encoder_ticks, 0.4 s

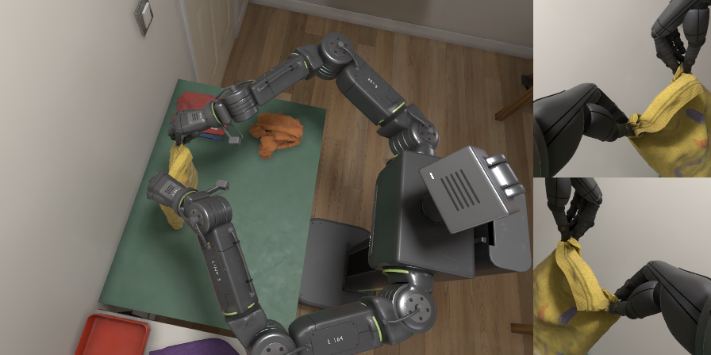R joints 104 36 -95 90 60 -43 48, 673 -77 385, 39 16 -91, 83 35 42, 1, tips 13 31 106, 19 44 106, 3 45 106, -11 39 102, -23 40 92. L joints 93 31 -76 88 53 -56 43, 672 54 395, 39 -15 -91, -84 34 -42, 0, tips 11 -33 105, 14 -45 106, 3 -43 105, -10 -38 103, -23 -40 92. Torso joints 737. Base. Camera 423 269 1155, 1 -36 -93, -98 -20 7
3236,2458,971,3068,2731,1554,2595,1,13,31,106,19,44,106,3,45,106,-11,39,102,-23,40,92,3102,2406,1188,3054,2651,1412,2535,0,11,-33,105,14,-45,106,3,-43,105,-10,-38,103,-23,-40,92,737,0,0,2048

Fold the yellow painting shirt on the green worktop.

3238,2455,977,3061,2742,1550,2584,0,16,59,93,16,27,99,4,36,101,-11,39,102,-23,40,92,3106,2403,1193,3050,2656,1407,2529,0,15,-58,94,17,-29,100,4,-37,103,-10,-39,103,-23,-40,92,780,0,0,2048
